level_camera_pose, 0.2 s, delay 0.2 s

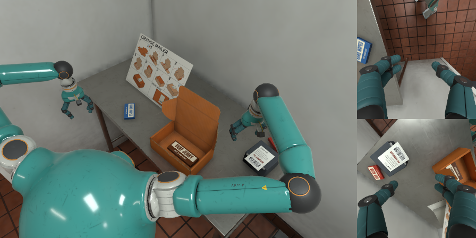R 272 727 581, -1 99 14, -99 1 -17, 78, tips 0 -48 146, 12 46 147, -12 47 147. L -436 810 763, 0 100 0, -83 0 -56, 64, tips 0 41 145, 12 -40 147, -12 -40 147. Base. Camera 972, 1 74 67, 100 -2 0
R568682395499599514401501483078t500500500i500500500m500500500 L391703441500600500417500444064t500500500i500500500m500500500 B500500500

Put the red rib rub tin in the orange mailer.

R568682395498599514401501483078 L391703441500600499417500444065i500499500 B499454588
